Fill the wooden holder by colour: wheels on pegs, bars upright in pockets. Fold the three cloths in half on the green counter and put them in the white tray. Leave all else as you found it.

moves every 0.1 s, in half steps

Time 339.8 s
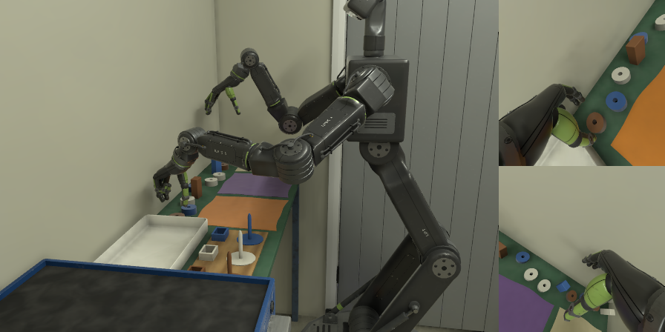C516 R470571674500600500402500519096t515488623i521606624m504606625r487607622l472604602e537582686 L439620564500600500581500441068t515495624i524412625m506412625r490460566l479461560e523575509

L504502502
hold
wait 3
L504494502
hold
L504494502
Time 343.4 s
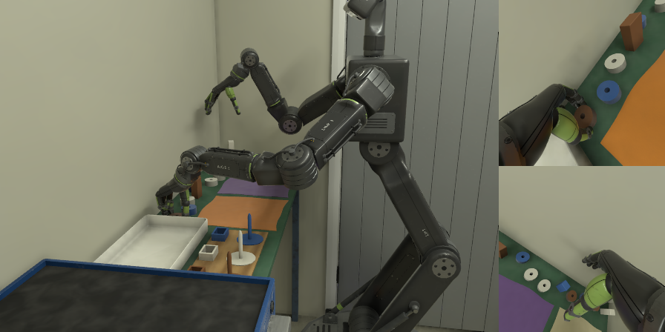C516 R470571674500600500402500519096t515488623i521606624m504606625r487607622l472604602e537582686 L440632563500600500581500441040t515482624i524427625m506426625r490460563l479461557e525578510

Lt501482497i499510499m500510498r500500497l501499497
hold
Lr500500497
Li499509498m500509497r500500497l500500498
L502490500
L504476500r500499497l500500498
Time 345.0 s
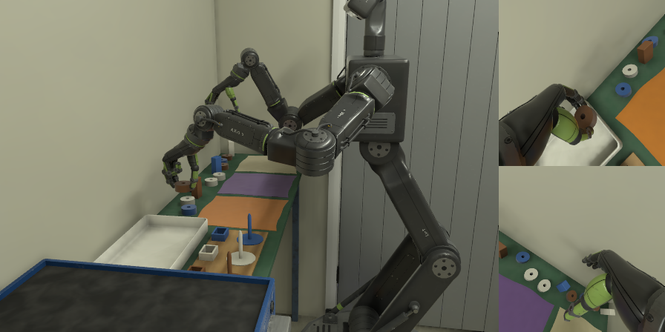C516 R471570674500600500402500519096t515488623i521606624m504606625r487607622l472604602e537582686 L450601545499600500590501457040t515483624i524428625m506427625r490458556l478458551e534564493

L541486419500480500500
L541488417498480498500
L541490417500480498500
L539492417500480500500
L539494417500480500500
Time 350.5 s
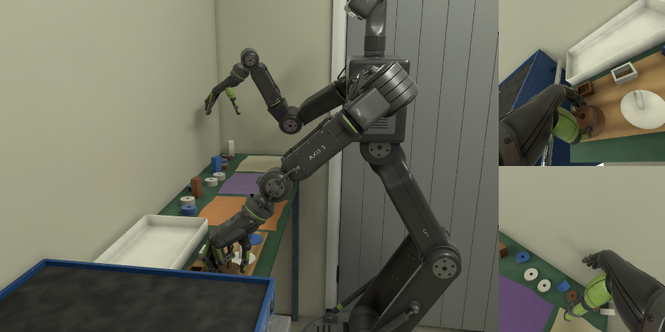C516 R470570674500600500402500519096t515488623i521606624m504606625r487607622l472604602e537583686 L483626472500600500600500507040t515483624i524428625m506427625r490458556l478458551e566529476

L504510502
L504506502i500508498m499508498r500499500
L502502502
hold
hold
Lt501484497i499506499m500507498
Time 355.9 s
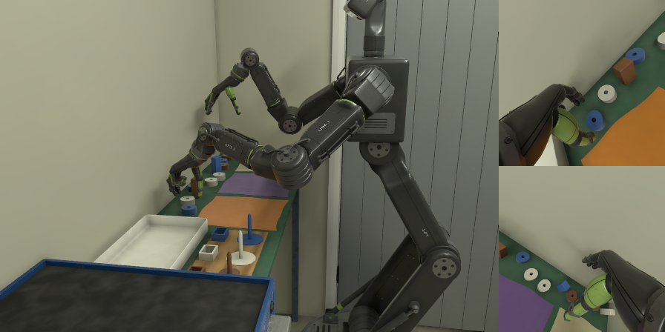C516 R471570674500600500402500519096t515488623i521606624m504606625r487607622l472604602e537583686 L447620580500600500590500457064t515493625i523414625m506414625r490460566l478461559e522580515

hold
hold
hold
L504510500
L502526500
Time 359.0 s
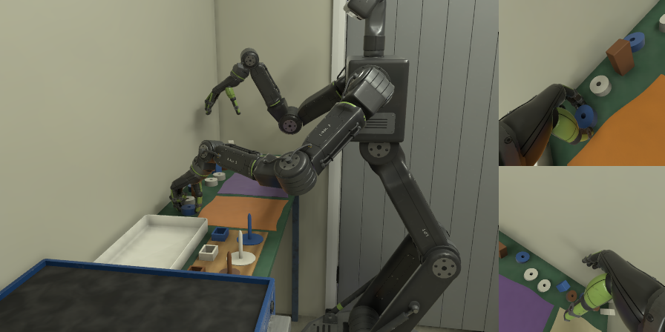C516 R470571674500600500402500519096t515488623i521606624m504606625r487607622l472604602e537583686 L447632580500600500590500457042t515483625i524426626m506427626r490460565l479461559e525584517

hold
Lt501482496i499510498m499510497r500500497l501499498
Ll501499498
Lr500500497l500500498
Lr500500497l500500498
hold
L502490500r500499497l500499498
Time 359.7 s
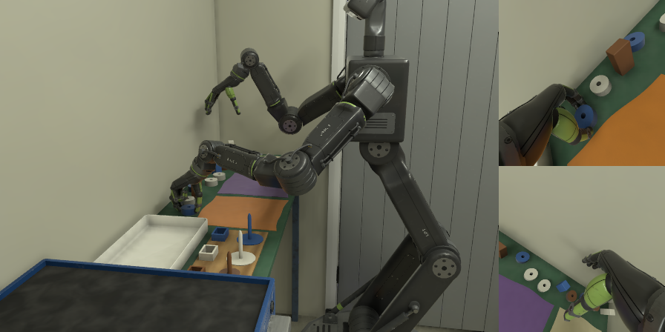C516 R470571674500600500402500519096t515488623i521606624m504606625r487607622l472604602e537583686 L447632580500600500590500457040t515482624i524426625m506428625r491460559l479460553e525584517

L502476500
L504456500
L506440498r499499499l500499499
L509426493e489470485
L513412487500496500500e487464481
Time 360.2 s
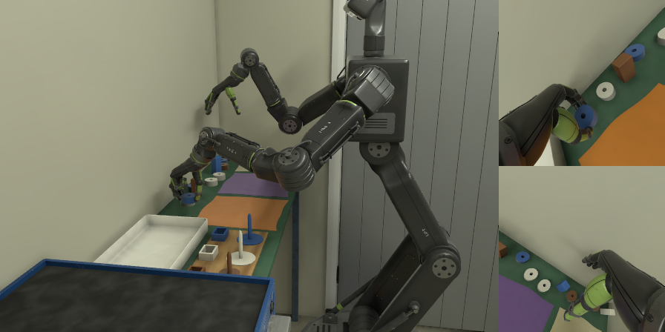C516 R470571674500600500402500519096t515488623i521606624m504606625r487607622l472604602e537582686 L447620580499600500590501457040t515482624i524427625m506428625r490458557l478459552e523580514

L524414476500490500500r500498499
L539426461500488500500
L550442446500486498500
L559460434500486498500
L564476429500488500500
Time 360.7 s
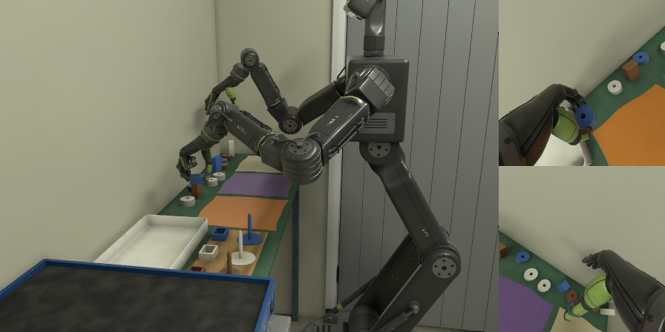C516 R471571674500600500402500519096t515488623i521606624m504606625r487607622l472604602e537582686 L457603568500600500595501468040t515482624i524427625m506428625r490457556l478458551e528572502

L566486429500488500500
L566490429500486498500
L566494429500486498500
L566496429498488500500
L566500431498488500500
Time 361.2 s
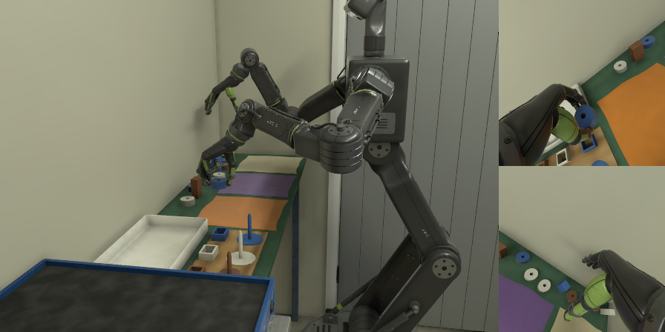C516 R470571674500600500402500519096t515488623i521606624m504606625r487607622l472604602e537582686 L475601548499600501598501479040t515482624i524427625m506428625r490457556l478458551e548559483

L564506431500486498500
L564512431500486498500
L559516436500490498500e557368486
L550520446500494500500t502482497i498511498m501506498
L540520457
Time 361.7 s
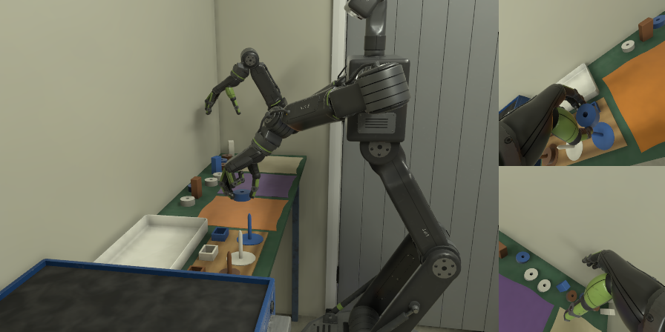C516 R471570674500600500402500519096t515488623i521606624m504606625r487607622l472604602e537582686 L490604531500600501599500490039t515482624i524426625m506430625r490457556l478458551e565527476

L528520470
L518514481
L509506493
hold
hold
hold
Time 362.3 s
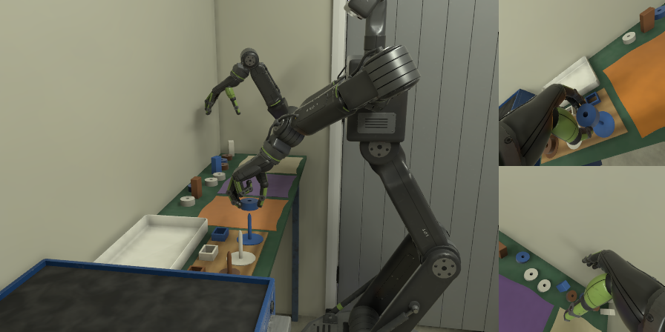C516 R470571674500600500402500519096t515488623i521606624m504606625r487607622l472604602e537582686 L494608526500600501599500490039t515482624i524426625m506430625r490457556l478458551e567521477

hold
hold
L504498502
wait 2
L502496502
hold
L502498500
L500500496
L501502492
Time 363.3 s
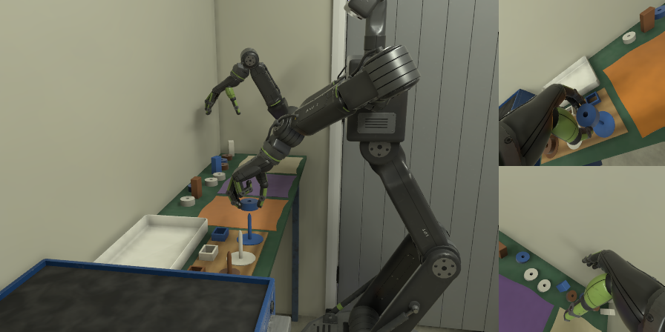C516 R470571674500600500402500519096t515488623i521606624m504606625r487607622l472604602e537582686 L494608525500600501599500490039t515482624i524426625m506430625r490457556l478458551e567521477

L501504492
L500506496
L502508502
L504510502
L504510502
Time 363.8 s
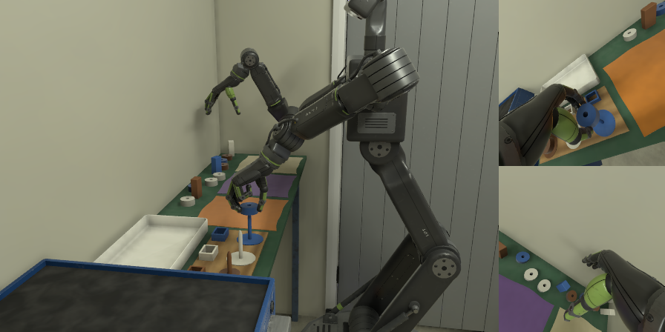C516 R470571674500600500402500519096t515488623i521606624m504606625r487607622l472604602e537582686 L494611524500600501599500490039t515482624i524426625m506430625r490457556l478458551e567522477

L502508502
L502508502
L502510500
L502510500
L502508502
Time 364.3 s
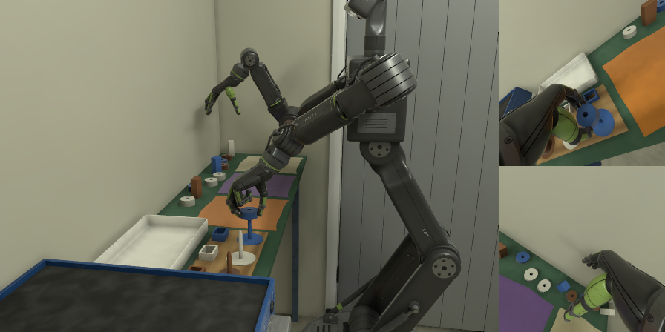C516 R470571674500600500402500519096t515488623i521606624m504606625r487607622l472604602e537582686 L494614524500600501599500490039t515482624i524426625m506430625r490457556l478458551e566525477

L502508502
L502508500
L502510500m500505499
L504510502
L504508502
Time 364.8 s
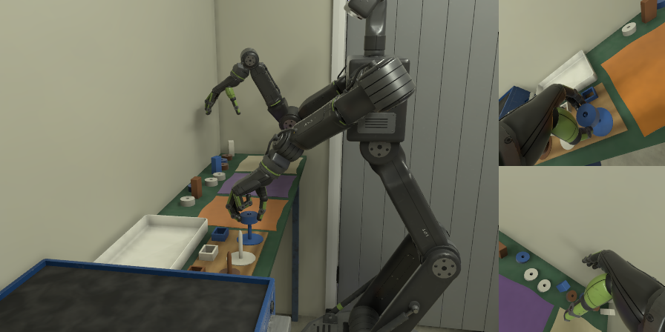C516 R470571674500600500402500519096t515488623i521606624m504606625r487607622l472604602e537582686 L494617524500600501599500490039t515482624i524426625m506430625r490457556l478458551e565527476

L502508502
L502510502
L502510502
L502508502
L502508500
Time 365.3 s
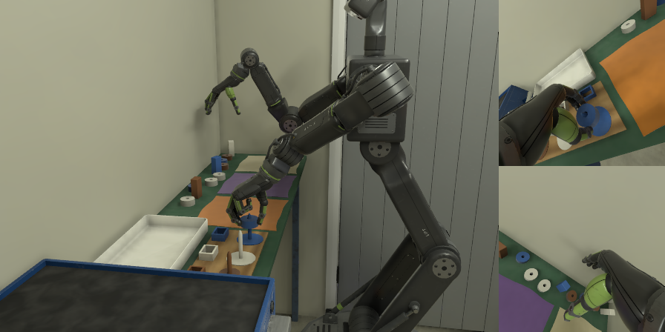C516 R470570674500600500402500519096t515488623i521606624m504606625r487607622l472604602e537582686 L494620524500600501599500490039t515482624i524426625m506430625r490457556l478458551e564529476

L502510500
L502510502
L502508502
L502508502
L502510502
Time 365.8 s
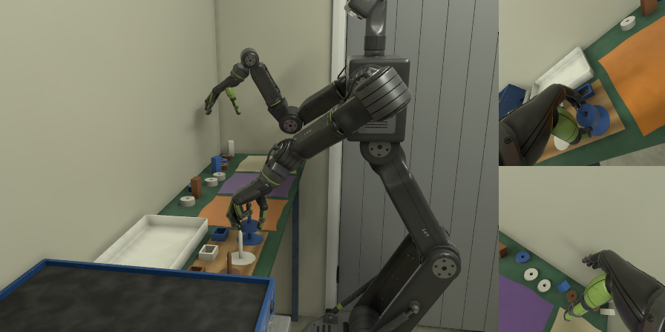C516 R471570674500600500402500519096t515488623i521606624m504606625r487607622l472604602e537582686 L494623524500600501599500489039t515482624i524426625m506430625r490457556l478458551e563532476

L502510502
L502508502
L502508500
L502510500
L502510502
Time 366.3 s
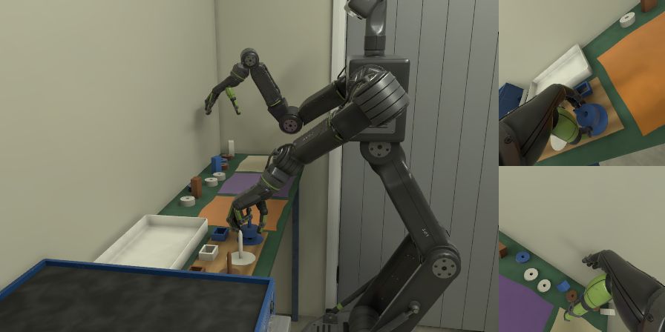C516 R470571674500600500402500519096t515488623i521606624m504606625r487607622l472604602e537582686 L494627524500600501599500489039t515482624i524426625m506430625r490457556l478458551e563534476

L502508502
L502508502
hold
hold
hold
Lt501489498i499507499m500503499
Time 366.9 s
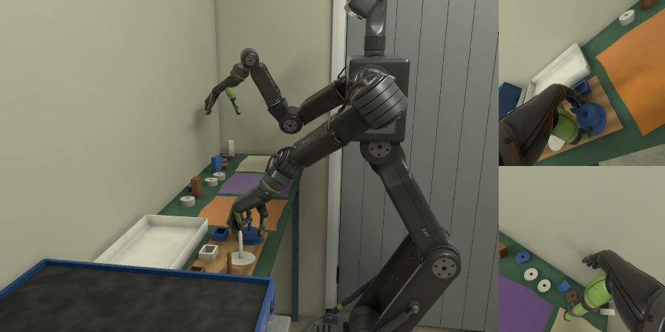C516 R470570674500600500402500519096t515488623i521606624m504606625r487607622l472604602e537582686 L494628524500600501599500489039t515482624i524426625m506430625r490457556l478458551e562535476

Lt500498500i500501500m500501500
Lt500502500i500498500m500498500
Lt500504500i500496500m500496500
Lt500507500i500492500m500489500r500501501l500501501
Lt500512500i500489500m500485500r500501502l500501504
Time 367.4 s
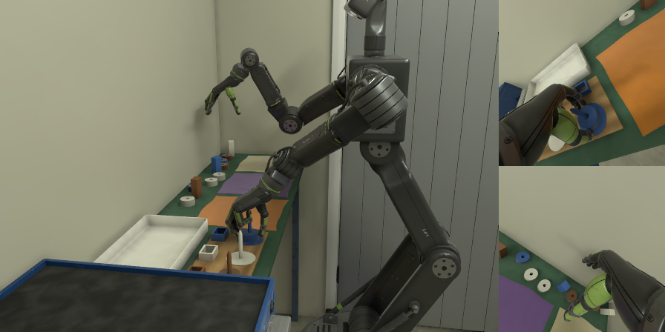C516 R470571674500600500402500519096t515488623i521606624m504606625r487607622l472604602e537582686 L494628525500600501599500489052t515488624i524420625m506422625r490457556l478459552e562536476

Lt500508500i500492500r500502506l500501503
Lt500503500m500494500r500501504l501501506
Lr500502507
Lr500501505
Lr500501503l500500502
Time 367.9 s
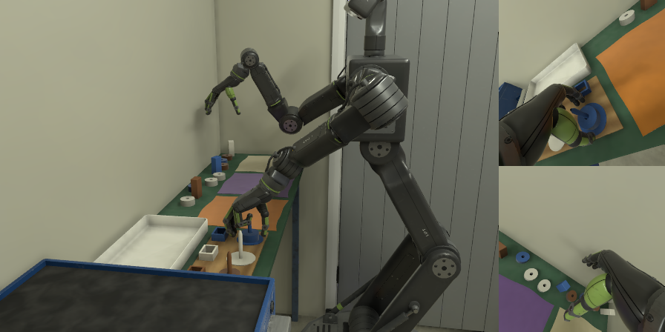C516 R470571674500600500402500519096t515488623i521606624m504606625r487607622l472604602e537582686 L494628525500600501599500489064t514493624i524414625m506413625r490460565l479460558e562536476

Lr500500502
Ll500501501
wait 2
L502482500
L502466500
L504448502
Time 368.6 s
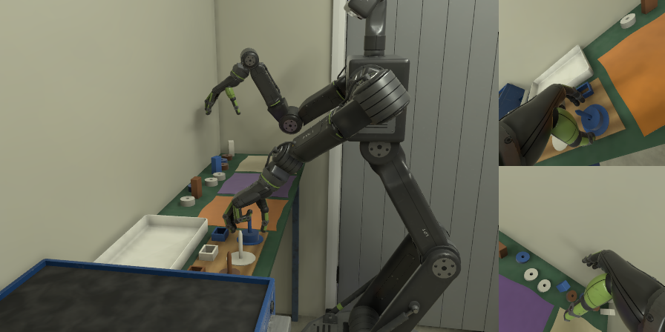C516 R470571674500600500402500519096t515488623i521606624m504606625r487607622l472604602e537582686 L494624524500600501599500490064t514493625i524414625m506413625r490460566l479461560e563533476

L504434502
L504418502
L502410506
L488418527500502500500
L472438550500504500500
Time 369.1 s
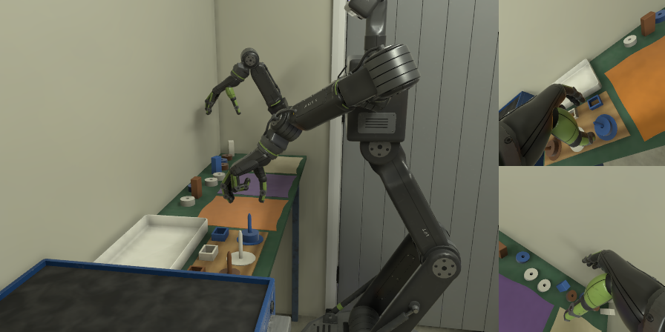C516 R471570674500600500402500519096t515488623i521606624m504606625r487607622l472604602e537582686 L492603528500600501599501489064t514493625i524414625m506413625r490460566l479461560e567520477

L458464569500504500500
L450484576500504500500
L448494578500506500500
L448496580500506500500
L449498582500504500500
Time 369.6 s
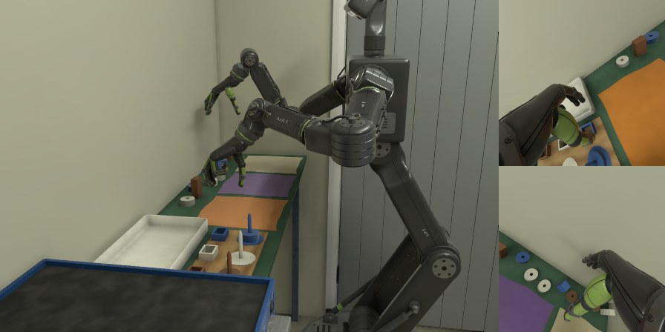C516 R470571674500600501402500519096t515488623i521606624m504606625r487607622l472604602e537582686 L477600548500600501599500484064t514493625i524414625m506413625r490460566l479461560e551557481

L449498586500504502500
L447500586500506502500
L449500582500506500500
L449502582500506500500
L447502582500506502500
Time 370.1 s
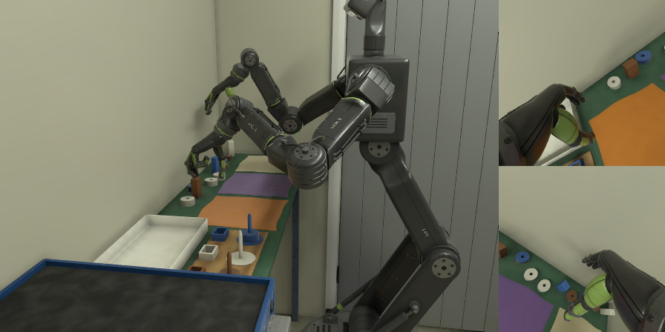C516 R470571674500600500402500519096t515488623i521606624m504606625r487607622l472604602e537582686 L463601571501600500598499479064t514493625i524414625m506413625r490460566l479461560e530575503

L447504582500506502500
L447506582500506502500
L449510582500504502500
L450516580502504502500
L454532573502504500500
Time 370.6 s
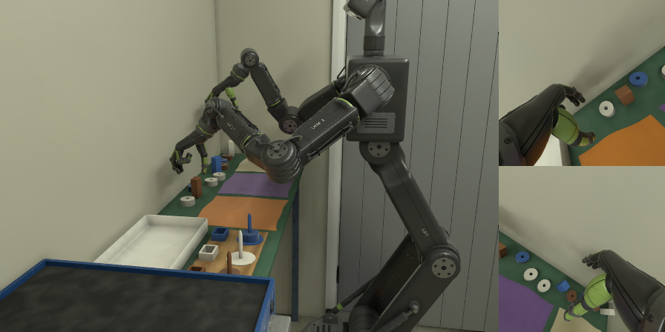C516 R470571675500600500402500519096t515488623i521606624m504606625r487607622l472604602e537582686 L448605592500600500597500474064t514493625i524414625m506413625r490460566l479461560e516579524

L461548561e479506561
L475558540
L488562519
L498554506
L500538500
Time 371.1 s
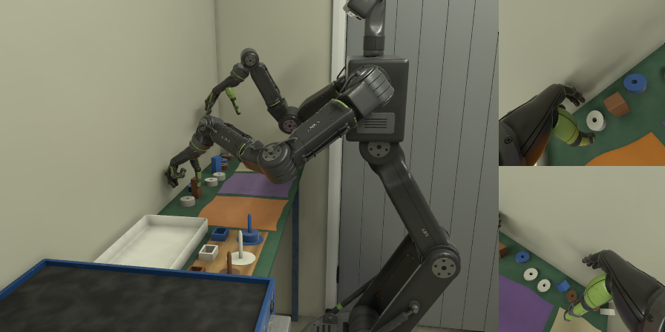C516 R471571675500600500402500519096t515488623i521606624m504606625r487607622l472604602e537582686 L443619600500600500596500473064t515493625i524414625m506413625r490460566l479461560e515582534

L502518500
hold
L502498500
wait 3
L502498498
L502498496
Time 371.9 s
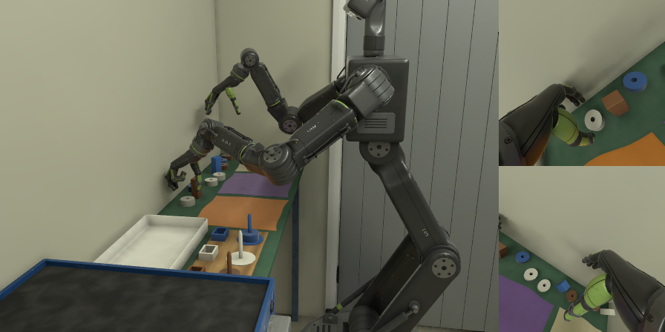C516 R470571675500600500402500519096t515488623i521606624m504606625r487607622l472604602e537582686 L443621600500600500596500473064t514493625i524414625m506413625r490460566l479461560e516583534

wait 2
L502496500
hold
L502504502
L504518502
L504530502
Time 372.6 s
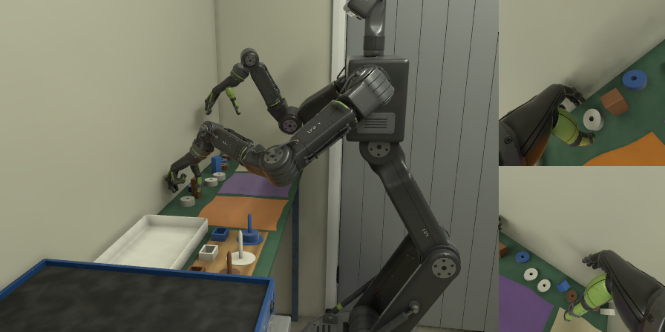C516 R470571675500600500402500519096t515488623i521606624m504606625r487607622l472604602e537582686 L443624600500600500596500473064t514493625i524414625m506413625r490460566l479461560e516584534

L504532502
L504532502
L504532500
L502524500
L502512500
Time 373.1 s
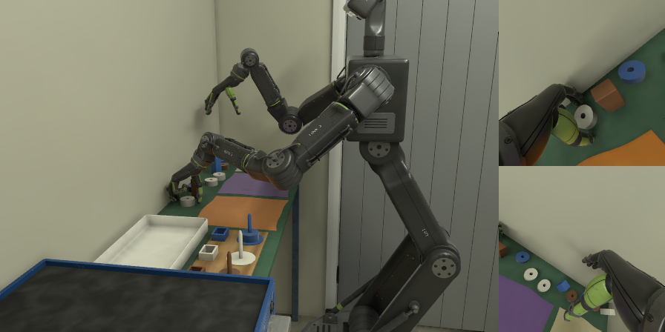C516 R470571675500600500402500519096t515488623i521606624m504606625r487607622l472604602e537582686 L443632600500600500596500473064t515493625i524414625m506413625r490460566l479461560e518587535

hold
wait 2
Lt500496500i500505500m500505500
hold
Lt500496500i500505500m500505500
Lt500496500i500505500m500505500
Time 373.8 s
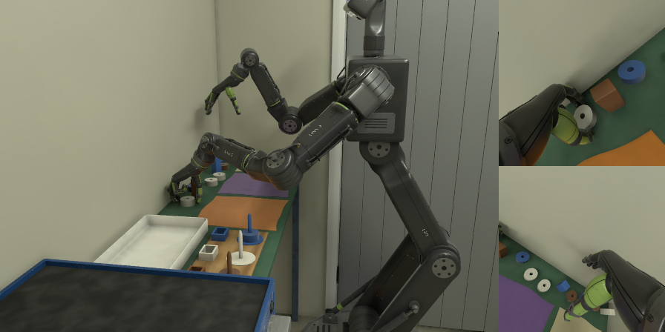C516 R470571675500600500402500519096t515488623i521606624m504606625r487607622l472604602e537582686 L443632600500600500596500473056t515489625i524419625m506418625r490460566l479461560e518587535

Lt500496500i500505500m500505500
Lt500496500i500505500m500505500
Lt500496500i500505500m500505500
Lt500496500i500505500m500505500
Lt500496500i500505500m500505500
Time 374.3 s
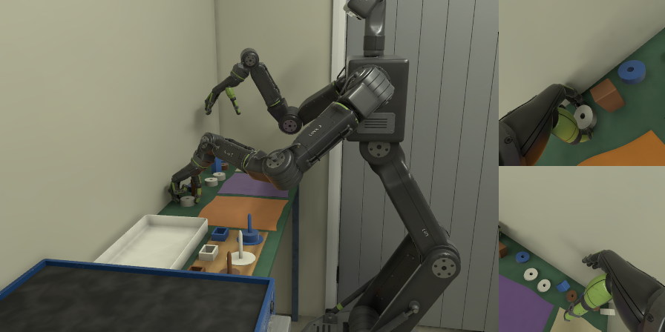C516 R470571675500600500402500519096t515488623i521606624m504606625r487607622l472604602e537582686 L443632600500600500596500473044t515484625i524426626m506425625r490460566l479461560e518587535

Lt500499500i500501500m500501500
Lt501494499i500502499m500502499r500500499l500500499
Lt501488498i499504499m500504498r500500497l501500498
Lt501486498i499506499m500506498l501499497
Lr500500497
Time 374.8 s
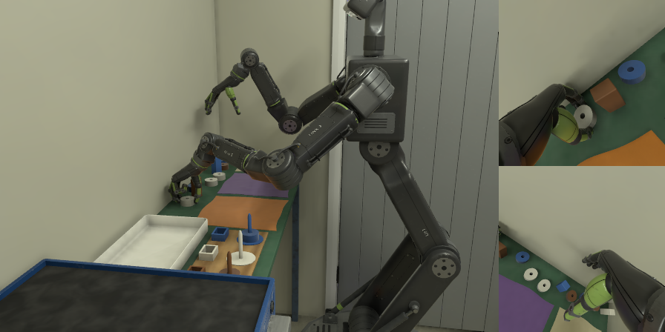C516 R470571675500600500402500519096t515488623i521606624m504606625r487607622l472604602e537582686 L443632600500600500596500473041t515483624i524427625m506426625r490460564l479461557e518587535

Lt501487498i499508499m500507498r500500497l501500497
Lr500500497l500500498
Lr500500497l500500498
Lt500487498r500500497l500500498
hold
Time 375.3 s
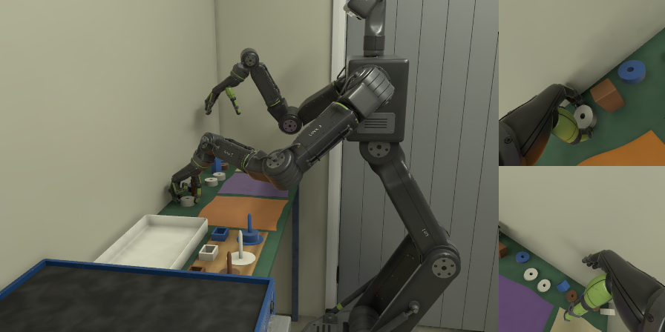C516 R470571675500600500402500519096t515488623i521606624m504606625r487607622l472604602e537582686 L443632600500600500596500473041t515483624i524427625m506427625r491460559l479461554e518587535

L502490498r500499497l500499498
L502476498
L502458498
L504444496r499499499l500499499
L507430492
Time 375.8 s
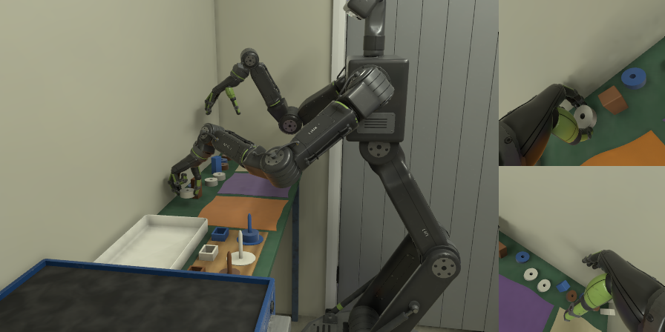C516 R470571675500600500402500519096t515488623i521606624m504606625r487607622l472604602e537582686 L443623599500600500596500473041t515483624i524427625m506427625r490459557l478459552e517585534

L509414487e481466482
L516416471500498500500m500507499r500498499l500499499
L524426452500496500500
L531446434498494500500
L536464423498494500500
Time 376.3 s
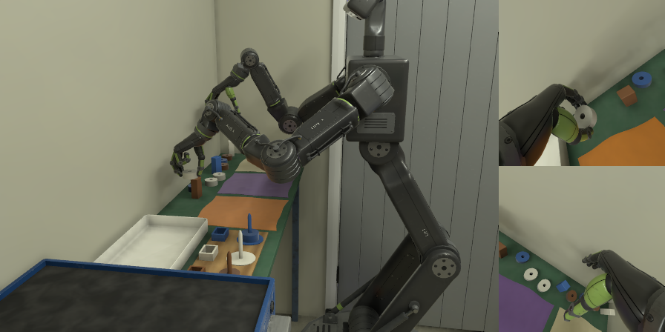C516 R471571675500600500402500519096t515488623i521606624m504606625r487607622l472604602e537582686 L449605588499600500597501477041t515483624i524428625m506427626r490457556l478458551e516579524

L541476417500494500500
L541484415500492500500
L539488415500492500500
L539490415500494498500
L541490415498494500500
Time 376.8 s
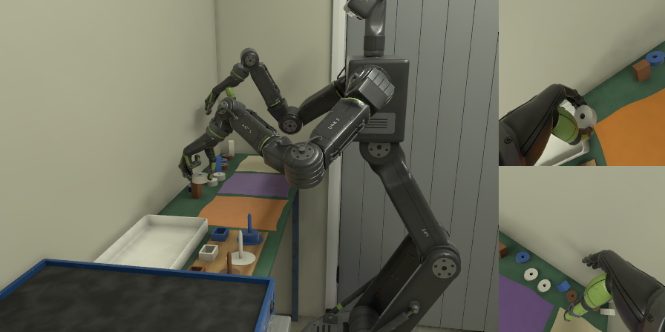C516 R470571674500600500402500519096t515488623i521606624m504606625r487607622l472604602e537582686 L459601565500600500599501483041t515483624i524428625m506427626r490457556l478458551e528576504

L541492417498494500500
L541494417500492500500e560456430
L541494417500492500500
L541496417500494500500
L539498417498494498500
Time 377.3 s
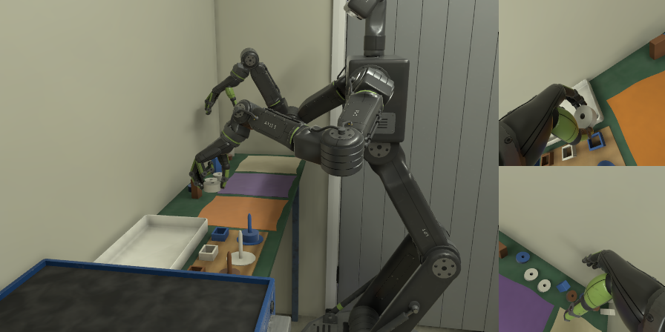C516 R470570674500600500402500519096t515488623i521606624m504606625r487607622l472604602e537582686 L470601542499600500599501490041t515483624i524428625m506427626r490457556l478458551e546563485

L539498417498494498500
L541498419500494500500
L541500419500492500500
L539504419500492500500e546356496
L539508417500494500500e544380507
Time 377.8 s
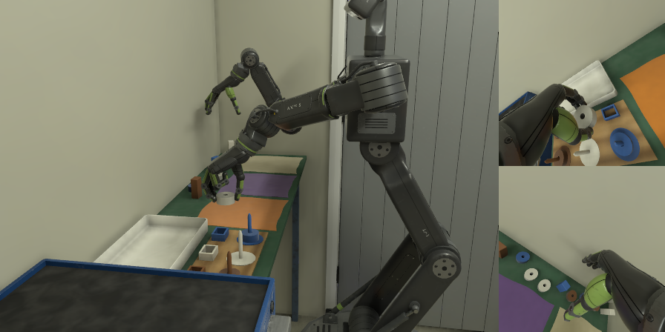C516 R471571674500600500402500519096t515488623i521606624m504606625r487607622l472604602e537582686 L480602519500600500600500496041t515483624i524428625m506427626r490457556l478458551e562528477

L539510415500494500500
L536512421
L529516434500498500500
L524516450
L519516465
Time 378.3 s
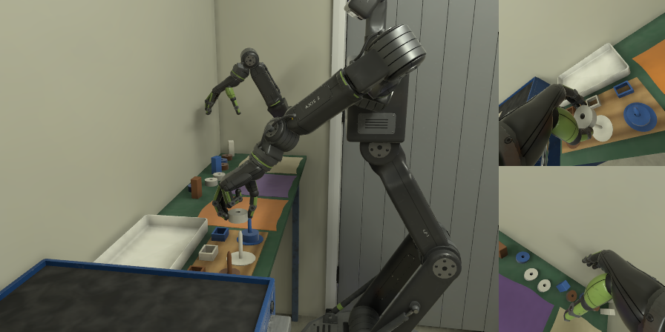C516 R470570674500600500402500519096t515488623i521606624m504606625r487607622l472604602e537582686 L488606501500600500600500499041t515483624i524428625m506427626r490457556l478458551e570512480

L512510479
L507504492
hold
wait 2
L502498502
hold
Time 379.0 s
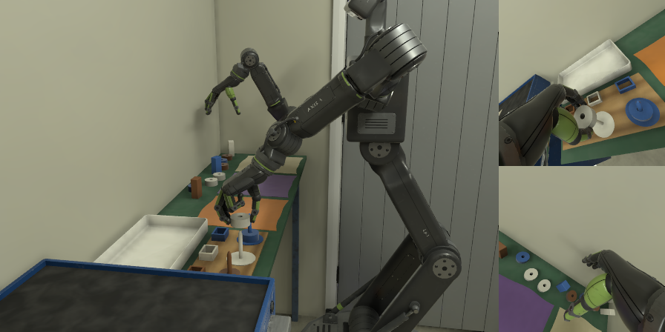C516 R470571674500600500402500519096t515488623i521606624m504606625r487607622l472604602e537583686 L489607499500600500600500499041t515483624i524428625m506427626r490457556l478458551e571511480

L502498504
hold
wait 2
L504500502
L502504502
L502506502
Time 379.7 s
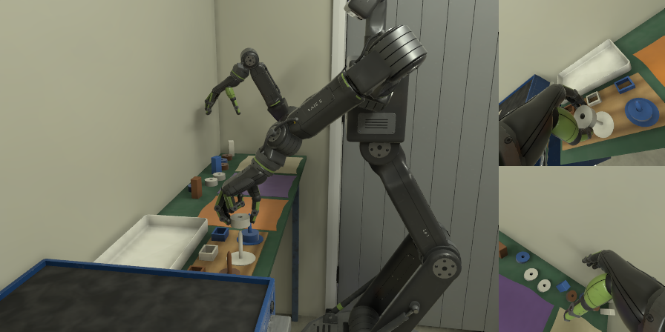C516 R470571674500600500402500519096t515488623i521606624m504606625r487607622l472604602e537583686 L489608499500600500600500499041t515483624i524428625m506427626r490457556l478458551e570512479

L502508500
L504508500
L504508502
L502508502
L502508502
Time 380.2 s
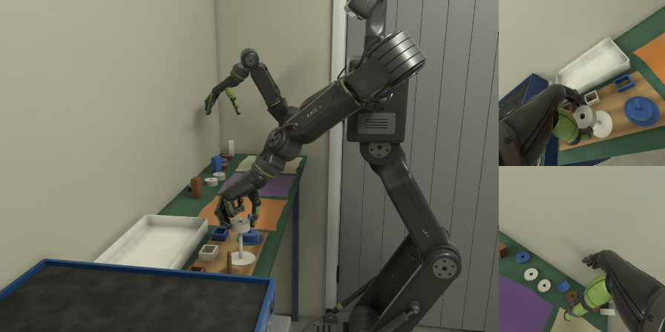C516 R470570674500600500402500519096t515488623i521606624m504606625r487607622l472604602e537583686 L489611499500600500600500499041t515483624i524428625m506427626r490457556l478458551e570515478

L502510502
L502510502
L502510500
L504508500
L504508502
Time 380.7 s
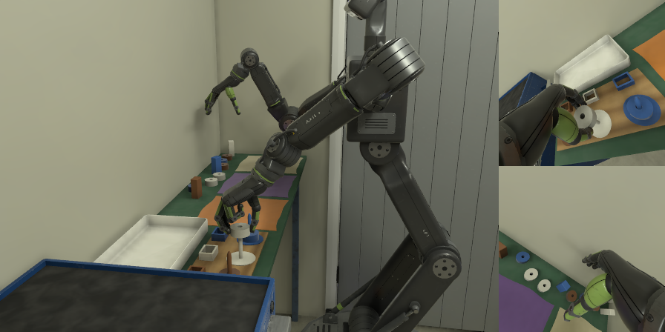C516 R470570674500600500402500519096t515488623i521606624m504606625r487607622l472604602e537583686 L489614499500600500600500499041t514483624i524428625m506427626r490457556l478458551e569518478

L502508502
L502510502t502487498m499507498
L502510502
L502508502
L502508502
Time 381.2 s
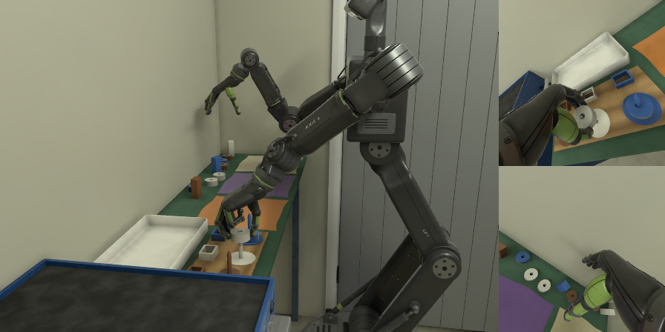C516 R470571674500600500402500519096t515488623i521606624m504606625r487607622l472604602e537583686 L489617499500600500600500499041t515483624i524428625m505427625r490457556l478458551e569521477

L504510502
L504510502
L502508502
L502508502
L502510502
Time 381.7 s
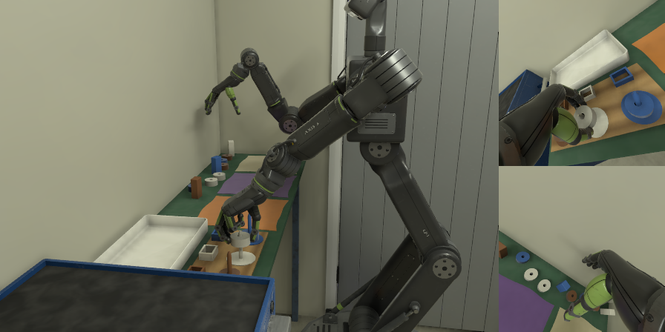C516 R470570674500600500402500519096t515488623i521606624m504606625r487607622l472604602e537583686 L489620499500600500600500498041t515483624i523428625m505427625r490457556l478458551e568523477

L502510502
L502508502
L502508502
L502508502
L502510502
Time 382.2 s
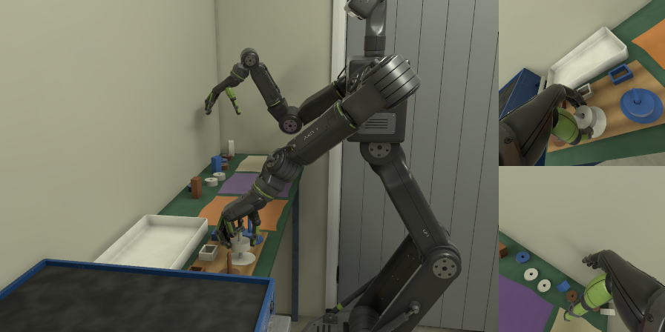C516 R470570674500600500402500519096t515488623i521606624m504606625r487607622l472604602e537583686 L489624499500600500600500498041t515483624i523428625m505427625r490457556l478458551e567526476

L502510502
L502510502
L502508502
L502508502
L502508502
